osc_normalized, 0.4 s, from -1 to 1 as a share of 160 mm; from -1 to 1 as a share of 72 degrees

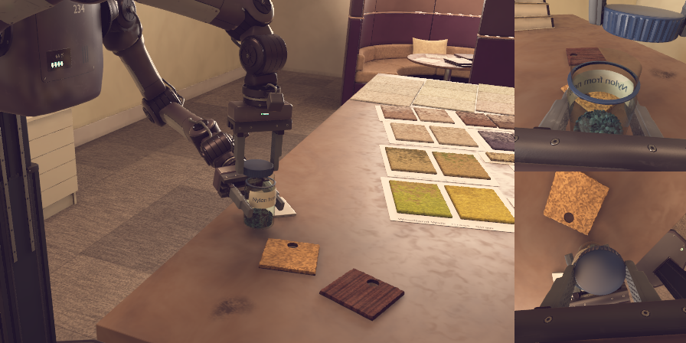R 561 2 159, 0 0 -100, -73 -68 0, 59. L 570 27 64, 77 -58 -26, -60 -80 0, 62. Camera 905 -885 520, -34 87 -37, 92 38 5

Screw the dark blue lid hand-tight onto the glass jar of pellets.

[-0.105, 0.183, -0.023, 0.003, 0.001, 0.071, 0.10, -0.077, -0.009, -0.103, 0.000, 0.000, 0.000, 0.05]
